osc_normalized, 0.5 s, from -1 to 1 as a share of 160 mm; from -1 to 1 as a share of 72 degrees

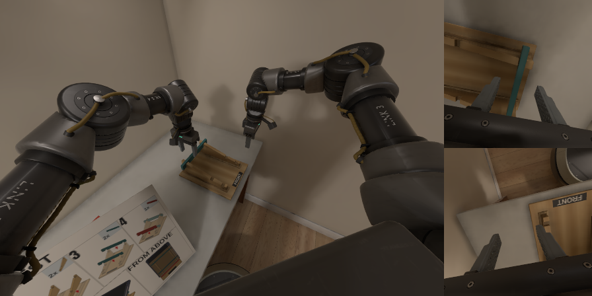R 600 -300 142, 0 0 -100, -72 69 0, 61. L 621 -5 135, 0 0 -100, 68 73 0, 60. Base. Camera 128 -23 627, 68 -19 -71, -28 -96 0

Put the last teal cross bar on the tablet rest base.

[0.000, 0.000, 0.000, 0.000, 0.000, 0.000, -0.10, 0.003, -0.001, 0.021, 0.000, 0.000, 0.000, -0.09, 0.000, 0.000, 0.000]
